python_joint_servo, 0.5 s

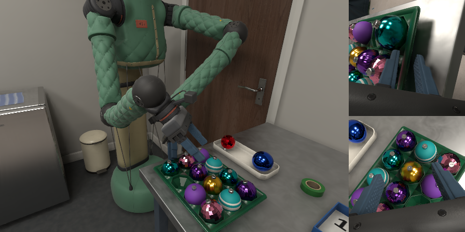R joints 24 11 11 97 36 -88 142, 882 -365 157, 57 39 -72, 57 -82 0, 73. L joints 82 -3 -126 88 4 -46 36, 734 -334 35, 64 -54 -54, -59 11 -80, 23. Torso joints 857. Camera 1165 -737 454, -67 63 -40, 68 73 2
right.servo_j([0.422, 0.190, 0.197, 1.688, 0.628, -1.543, 2.482])
right.gripper.move(0.073)
left.servo_j([1.425, -0.044, -2.194, 1.542, 0.078, -0.807, 0.636])
left.gripper.move(0.023)
torso.move(0.857)

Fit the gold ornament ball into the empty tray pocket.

right.servo_j([0.405, 0.167, 0.258, 1.739, 0.705, -1.493, 2.447])
left.servo_j([1.486, 0.017, -2.190, 1.720, 0.088, -0.899, 0.643])
